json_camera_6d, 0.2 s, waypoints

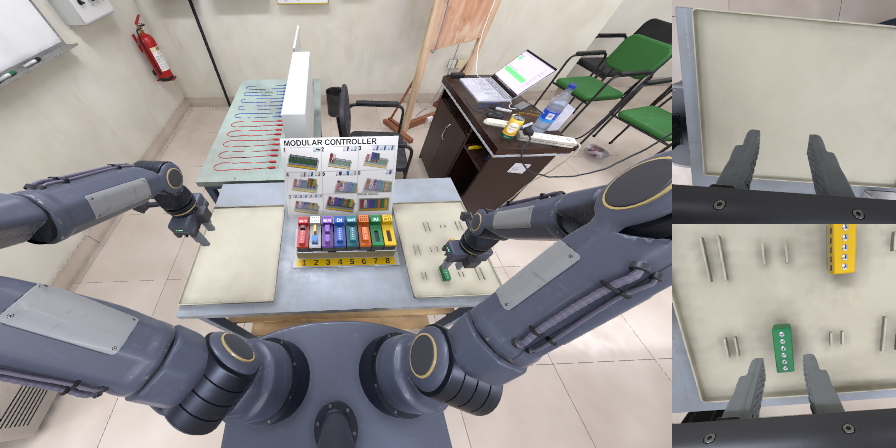R 366 131 706, -1 58 81, 100 -2 3, 34. L -374 32 652, 0 58 81, -3 -81 58, 42. Base. Head -2 54. Camera 730, 0 -58 -81
{"right": {"position": [0.366, 0.131, 0.706], "rotation": [-0.036, -0.812, 0.583, 0.999, -0.025, 0.028], "gripper": 0.034}, "left": {"position": [-0.374, 0.032, 0.652], "rotation": [-0.999, 0.029, -0.019, -0.035, -0.814, 0.580], "gripper": 0.042}, "base": [0.000, 0.000, 0.000], "head": [-0.039, 0.949]}

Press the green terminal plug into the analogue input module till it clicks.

{"right": {"position": [0.366, 0.138, 0.716], "rotation": [-0.036, -0.813, 0.581, 0.999, -0.027, 0.023], "gripper": 0.034}, "left": {"position": [-0.375, 0.032, 0.652], "rotation": [-0.999, 0.029, -0.019, -0.035, -0.814, 0.580], "gripper": 0.042}, "base": [0.000, 0.000, 0.000], "head": [-0.038, 0.949]}
